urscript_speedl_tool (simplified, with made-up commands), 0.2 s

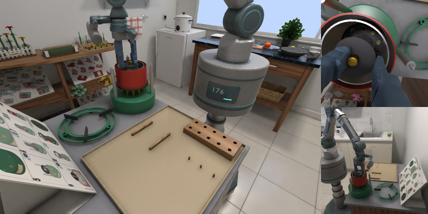R -156 244 683, 0 100 1, -80 0 -60, 42. Base. Camera 454, 1 56 83, 100 -2 0

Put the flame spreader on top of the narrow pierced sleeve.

speedl(in_tool([0.002, -0.002, 0.003, 0.00, 0.00, 0.00]), a=5)
rq_move(93)
set_base([0.000, 0.000, 0.00])
